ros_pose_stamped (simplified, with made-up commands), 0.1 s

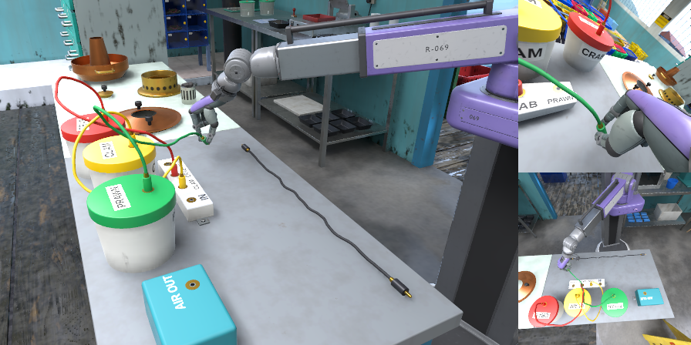R 529 -564 71, 1 5 -100, 40 -91 -4, 0, tips 14 36 122, 16 60 122, 7 32 70, -8 29 64, -17 31 56. Base. Camera 1045 359 521, -54 -70 -47, -80 61 0
pose: {position: {x: 0.5292, y: -0.5635, z: 0.0710}, orientation: {x: -0.978, y: -0.206, z: -0.012, w: 0.022}}
gripper: {position: 0.0000}
thumb: {thumb_x: 0.0139, thumb_y: 0.0357, thumb_z: 0.1219}
index: {index_x: 0.0161, index_y: 0.0600, index_z: 0.1218}
middle: {middle_x: 0.0067, middle_y: 0.0322, middle_z: 0.0699}
ring: {ring_x: -0.0078, ring_y: 0.0289, ring_z: 0.0642}
little: {little_x: -0.0166, little_y: 0.0314, little_z: 0.0559}
base: {forward: 0.0000, left: 0.0000, turn_left: 0.000}

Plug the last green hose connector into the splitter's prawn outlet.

pose: {position: {x: 0.5496, y: -0.5649, z: 0.0795}, orientation: {x: -0.971, y: -0.215, z: -0.102, w: 0.038}}
thumb: {thumb_x: 0.0199, thumb_y: 0.0675, thumb_z: 0.1049}
index: {index_x: 0.0220, index_y: 0.0280, index_z: 0.1078}
middle: {middle_x: 0.0067, middle_y: 0.0322, middle_z: 0.0697}
ring: {ring_x: -0.0081, ring_y: 0.0293, ring_z: 0.0629}
little: {little_x: -0.0167, little_y: 0.0314, little_z: 0.0561}
